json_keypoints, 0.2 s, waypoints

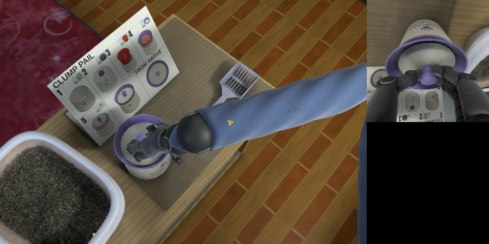R 801 -174 183, 50 14 -85, -10 99 10, 21, tips 0 -22 176, 15 18 176, -15 24 178. Base. Camera 444 -28 1173, 30 -26 -92, -65 -76 0
{"arm": {"points": [741.0, -190.2, 285.0, 803.5, -193.8, 180.6, 799.3, -153.5, 184.6], "thumb": [0.0, -22.3, 175.6], "index": [15.2, 17.8, 175.8], "middle": [-15.2, 24.0, 178.2]}, "base": [0.0, 0.0, 0.000]}

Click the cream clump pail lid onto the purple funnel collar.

{"arm": {"points": [739.3, -189.4, 271.3, 799.8, -185.0, 167.0, 797.1, -159.2, 169.7], "thumb": [0.0, -16.9, 173.6], "index": [15.2, 18.5, 176.8], "middle": [-15.2, 19.2, 176.7]}, "base": [-0.1, 0.2, 0.001]}
